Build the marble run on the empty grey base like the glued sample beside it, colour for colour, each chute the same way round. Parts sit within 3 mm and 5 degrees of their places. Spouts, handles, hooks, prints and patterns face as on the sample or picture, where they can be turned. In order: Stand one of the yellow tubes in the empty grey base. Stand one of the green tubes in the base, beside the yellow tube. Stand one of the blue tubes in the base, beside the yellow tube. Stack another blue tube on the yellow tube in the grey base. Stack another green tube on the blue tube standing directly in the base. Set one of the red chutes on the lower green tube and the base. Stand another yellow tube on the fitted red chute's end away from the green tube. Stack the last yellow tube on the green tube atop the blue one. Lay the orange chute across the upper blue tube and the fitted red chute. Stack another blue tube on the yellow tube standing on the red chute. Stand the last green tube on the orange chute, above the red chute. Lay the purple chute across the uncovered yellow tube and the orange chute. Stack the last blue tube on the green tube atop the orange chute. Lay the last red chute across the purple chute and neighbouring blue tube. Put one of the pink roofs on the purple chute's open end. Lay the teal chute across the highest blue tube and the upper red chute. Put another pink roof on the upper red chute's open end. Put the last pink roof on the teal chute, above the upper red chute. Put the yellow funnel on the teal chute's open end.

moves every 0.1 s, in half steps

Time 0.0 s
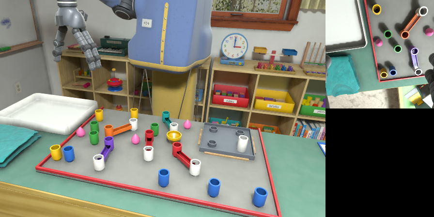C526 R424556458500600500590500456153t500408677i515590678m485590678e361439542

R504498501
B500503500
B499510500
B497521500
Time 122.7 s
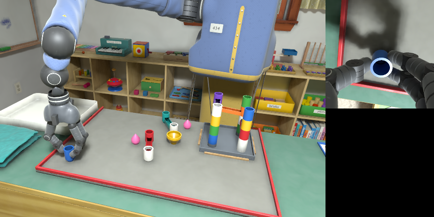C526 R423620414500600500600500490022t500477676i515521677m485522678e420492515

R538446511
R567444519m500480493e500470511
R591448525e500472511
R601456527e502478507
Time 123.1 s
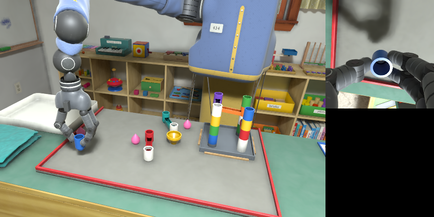C526 R435610418500600500600500490022t500477676i515521677m485522678e419485519

R607462529e506480500
R607464529e508482496
R607462529501500498500e508484494
R608464531e509484493
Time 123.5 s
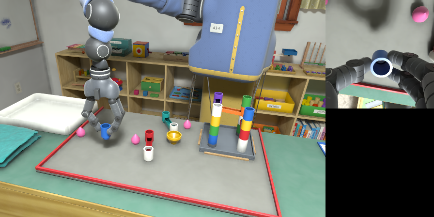C526 R457602423499600499600501490022t500477676i515521677m485522678e421480519

R608464531e513484488
R607464529e517484483
R607464529e521484478
R608466529e521484476
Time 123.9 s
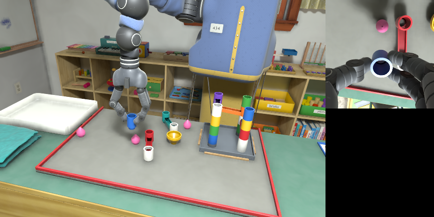C526 R479595430499600499600501490022t500477676i515521677m485522678e424475516

R608464529e524482474
R606464531501500496500e535462474
R607462529e543444475
R607462529e544452471
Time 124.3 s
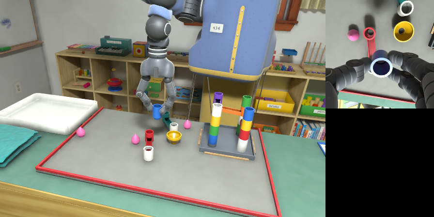C526 R501588436500600499599500490022t500477676i515521677m485522678e432466510

R607464529e541470468
R606466531e539480467
R604466530e542480466
R606464531e544480465
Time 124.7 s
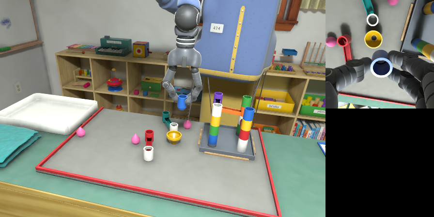C526 R523581442500600499599500490022t500477676i515521677m485522678e441459503

R606464531e549478464
R606464531e551480463
R607464529e556478462
R607464529e557478463
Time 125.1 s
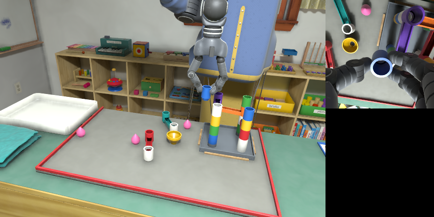C526 R545574448500600499599500490022t500477676i515521677m485522678e454453495

R606464531e559480463
R606466531e563478465
R606466531501500498500e567480466
R606470531e569482467
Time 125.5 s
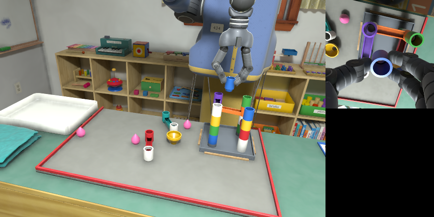C526 R567567454500600499599500490022t500477676i515521677m485522678e469447487

R602486529e568494462
R591506525e565506459
R558526516e540520465
R525534507e512526477
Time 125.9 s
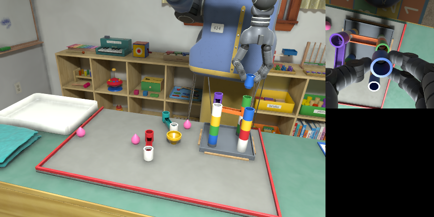C526 R585567458500600499599500490022t500477676i515521677m485522678e484447479

R506524502e496522488
R501508503501500498500e492510497
hold
hold
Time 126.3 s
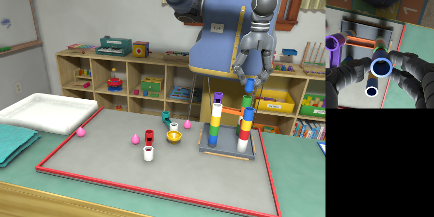C526 R585571459502600500599499490022t500477676i515521677m485522678e484449477

R504506499
R503512499
R502516501
R501518503497500501500
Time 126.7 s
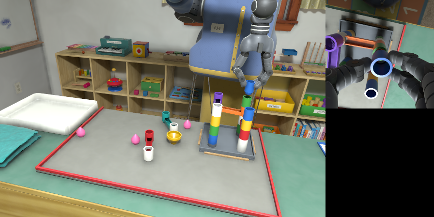C526 R585573459501600500599499490022t500477676i515521677m485522678e484451476

R503516503
R504514501
R504514501
R502518501
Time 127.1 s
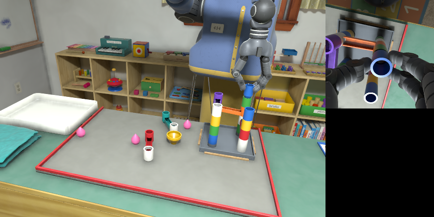C526 R585577459501600499599499490022t500477676i515521677m485522678e485453474

R502520501
R502522501
hold
R501512503
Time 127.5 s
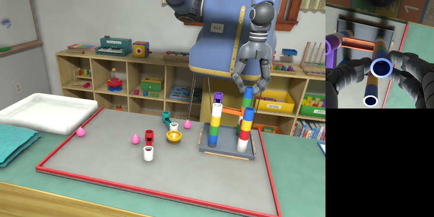C526 R585579459501600499599499490022t500478676i515521677m485522678e485455473

hold
hold
R501504503t500512496i500490497m500490497
R503498503t500500501i500499500m500499500
R503498503t500499500i500501500m500501500
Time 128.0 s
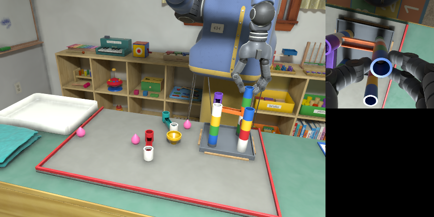C526 R585578459501600499599499490024t500476677i515522678m485523678e485455474

Rt500498500i500503500m500503500
Rt500497499i500504500m500504500
Rt500492500i500509500m500508500
R502498501t500490500i500509500m500509500
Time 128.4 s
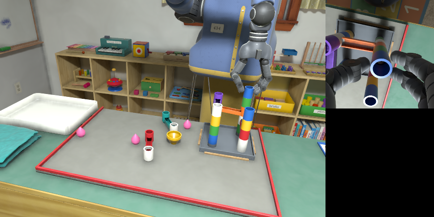C526 R585579459501600499599499490036t500470676i515528678m485529678e485455474

Rt500493500m500507500
R502494501t500499500i500501500m500501500
R502478501t500502500m500498500e496484511
R500458500e491472520
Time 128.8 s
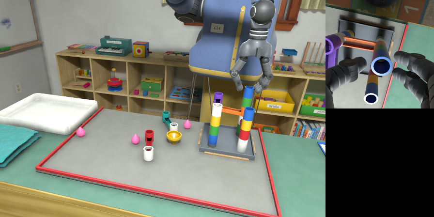C526 R585577459501600499599499490043t500467676i515532678m485532678e484453475

R487434495e476460534
R465426490e459460545
R433452479502498501500e437480548
R411490471e422506543
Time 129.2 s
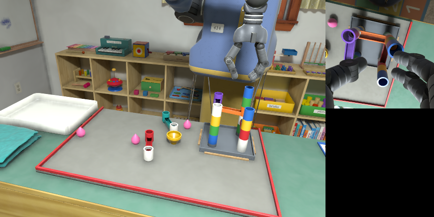C526 R575564456501600499600499491041t500468676i515531678m485531678e476445483

R399520467502498501500e420524536
R399534467499496502500e424530531
R403538468499496502500e428532530
R404538471499496502500e434530532
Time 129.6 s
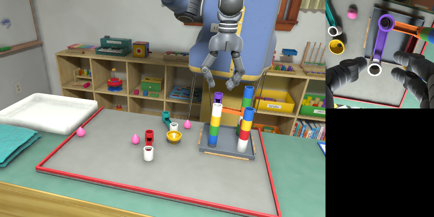C526 R553572449502600500600498493041t500468676i515531678m485531678e460451491

R402538470499496502500e438530533
R402538470499496502500
R401536468499496502500
R400536470499496502500
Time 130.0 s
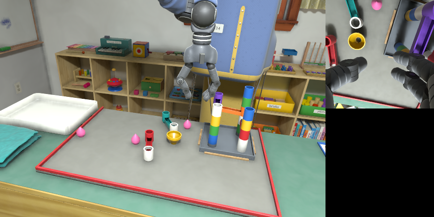C526 R531580442502600500600498496041t500468676i515531678m485531678e447458498

R400536470499496504500e451528532
R402538470499496504500e458526530
R405536469499496502500e460528529
R405540469499496502500e459532528
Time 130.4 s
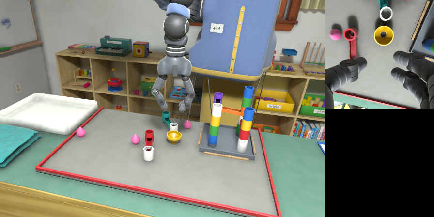C526 R510589436501600501600499499041t500468676i515531678m485531678e438464505

R409548470e466536520
R417562475499496504500e468544512
R439576481e474552502
R460580488e484554490
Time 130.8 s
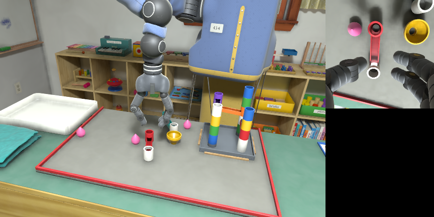C526 R494603431500600501600500502041t500468676i515531678m485531678e431472507

R481568493497500501500e491546488
R496548499e494532492
R504522501
hold
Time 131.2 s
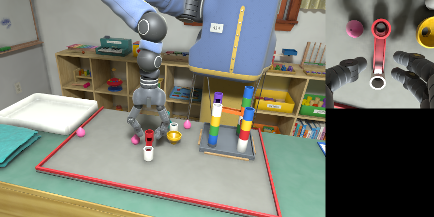C526 R492612430500600500600500502041t500468676i515531678m485531678e430479505

hold
hold
R502518501t500504500i500496500m500495500
R502536501
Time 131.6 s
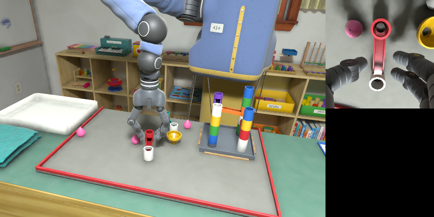C526 R492615430500600500600500502037t500470676i515529678m485529678e430479505

R502548501i500496500m500495500
R502546501t500504500i500496500m500495500
R502536501i500496500m500495500
R502520501t500504500i500496500m500495500
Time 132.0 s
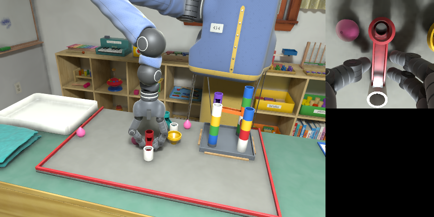C526 R492624430500600500600500502027t500474676i515525678m485523678e430486502

R504508501t500504500i500496500m500495500
Ri500496500m500495500
Rt500499501i500496501m500495500
Ri500496501m500500499
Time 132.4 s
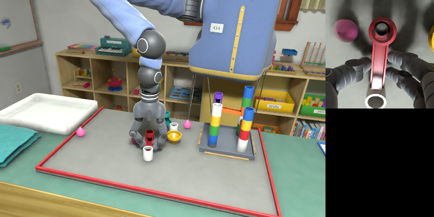C526 R492625430500600500600500502022t500475677i515521678m485519679e430487502

R502494501t500499500i500495500m500501499
R502478501i500494500e501486504
R504456501t500511496i500493497m500492498e501472509
R510428501500498500500t500521492i500487494m500484495e504458512
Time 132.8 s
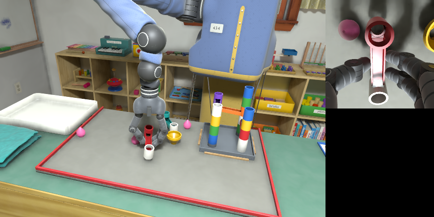C526 R492619430500600500600500502020t500476676i515517678m485519678e430484503

R516406501500494500500t500528488i500482491m500479492e508448513
R533396503502480501500t500526489i500482492e513438511
R549398504502464501500e525436500
R573412504502452501500m500480492e536442487
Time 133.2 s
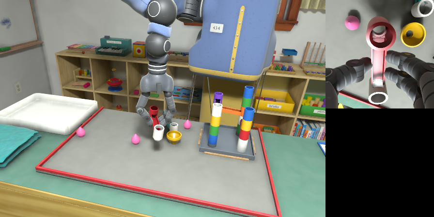C526 R500598431500600499598500520018t500477676i515517678m485518677e433471505

R588428508502448501500e544448477
R601444508503446499500e552456467
R606448507503444499500e557458465
R607452510503444499500e559462463
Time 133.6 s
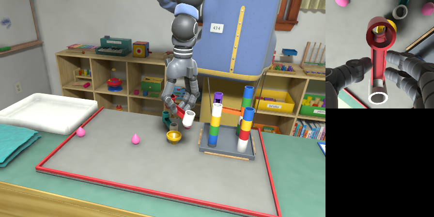C526 R521586432500600501582499557018t500477676i515517678m485518677e445460499

R607452510501446498500e561462466
R607454510501446498500e564462467
R607452510501446498500
R607452510503446499500
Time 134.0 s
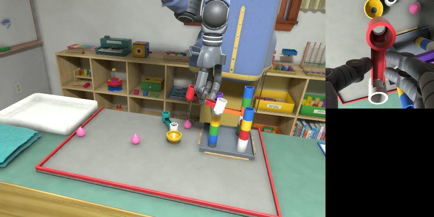C526 R543577434500600501553499585018t500477676i515517678m485518677e459450492

R607454508502448501500
R605464509502454501500e576468469
R599474509501464498500e569478471
R568498507501480498500
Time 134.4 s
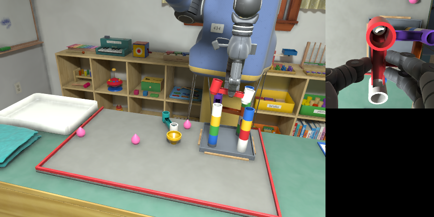C526 R564570435500600502525498597018t500477676i515517678m485518677e476443486

R535520504
R510522501
hold
hold
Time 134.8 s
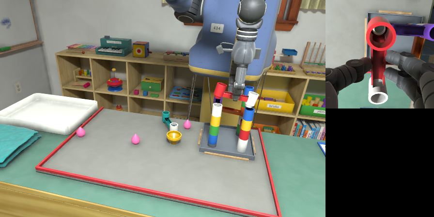C526 R566574435500600503524497597018t500477676i515517678m485518677e478445482

hold
hold
hold
R502500501500502489500
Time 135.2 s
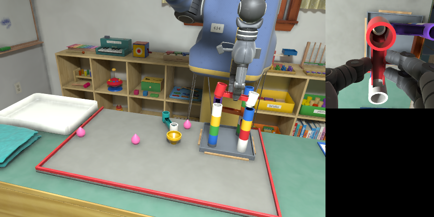C526 R566574436501600503524497597018t500477676i515517678m485518677e478445482

R499502502502504477500
R497504503504506472500
R499504504503506473500
R503504503501504484500
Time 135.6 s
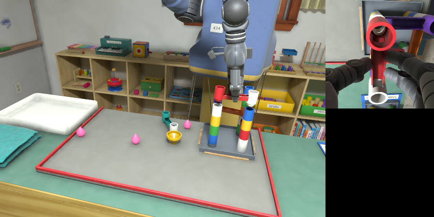C526 R566575436519598504527491596018t500477676i515517678m485518677e463454487

R506506502500500494500
Rt500524489i500483493m500479491
hold
hold
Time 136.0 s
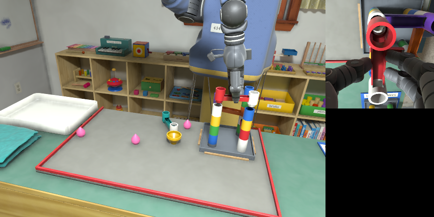C526 R566576436520598504527491596018t500477676i515517678m485518677e460457487

hold
hold
R502504501
R500512500
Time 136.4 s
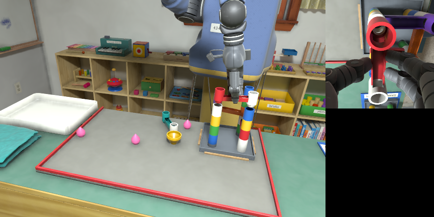C526 R566577436520598504527491596018t500477676i515517678m485518677e460457487

R500514500
R502514501e497508497
R502516501e499508496
R502518501
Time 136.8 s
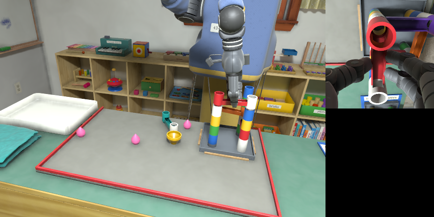C526 R565580436520598504527491596018t500477676i515517678m485518677e460459486

R502522501
R502522501
R501518503
Rt500524490i500482493m500480493
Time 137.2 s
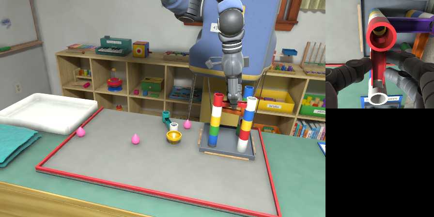C526 R566582436520598503526491596018t500477675i515517677m485518677e460460485

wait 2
R501506503t500512496i500491497m500490497
R501498503t500499500i500499500m500499500
R502498501t500499500i500501500m500501500
Rt500498500i500502500m500502500
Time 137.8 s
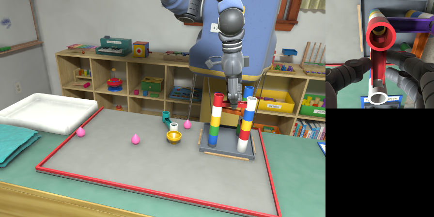C526 R565581436520598504527491596021t500475676i515518678m485519678e460460485

Rt500497500i500503500m500503500
Rt500492500i500510500m500509500
R503498503t500495500i500507500m500506500
R503488503t500491500i500511500m500510500
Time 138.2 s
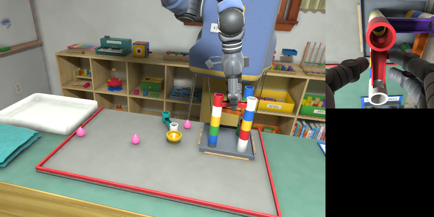C526 R565582436520598504527491596034t500469676i515526678m485526678e460460485

R502470501i500509500m500508500
R495448509t500496500e491470525
R484430522e484456541
R467432541499500504500
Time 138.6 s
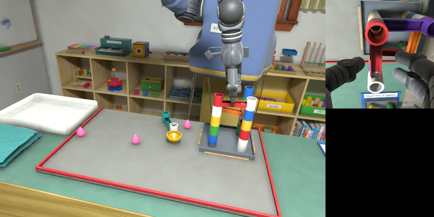C526 R563572438520598504527491596048t500464676i515534678m485534678e458454491

R449452563499500508500
R436476575499500508500
R431490577499500508500e452482564
R430500579500500511500e455482563
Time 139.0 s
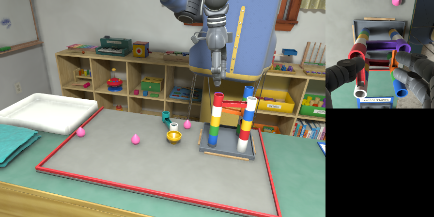C526 R550566452515599502527494596048t500464676i515535678m485534678e448447504

R432506580500500513500e459488558
R439526572500500511500e462504542
R449554561500500511500e470520519
R461582546500500511500e482536490
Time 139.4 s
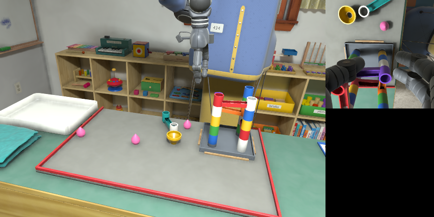C526 R537572467508600501528497596048t500464676i515535678m485534678e441447513

R474596531500500513500
R486600523499500510500
R492602516499500508500e506564447
R496600511498500506500e504566451
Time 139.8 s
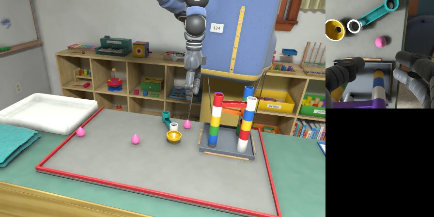C526 R532593472501600501528499596048t500464676i515535678m485534678e441458504

R498596506e501570456
R501580504e495566466
R501558503e493552478
R501532503e495532490
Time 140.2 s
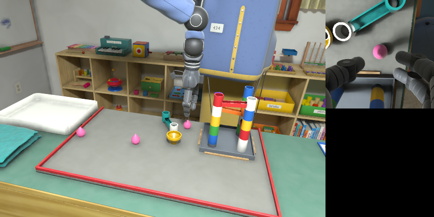C526 R532611473500600500528500596048t500464676i515535678m485534678e442471496

hold
hold
R504498501
hold
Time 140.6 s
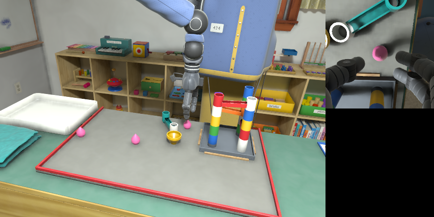C526 R532612473500600500528500596048t500464676i515535678m485534678e442472495

R502512501t500504500i500496500m500496500
R502532501
R503548499i500496500m500496500
R504556499t500503501i500496501m500496501e500548481
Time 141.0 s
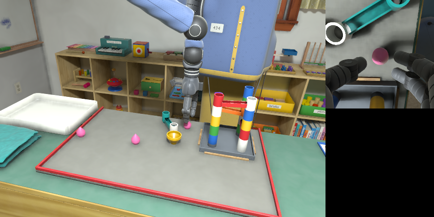C526 R532618473500600500528500596041t500468676i515531678m485531678e442478493

R504546501t500503501i500496501m500496501
R503530503t500504500i500496500m500495500
R502514501t500505500i500494500m500494500
Rt500505500i500494500m500494500
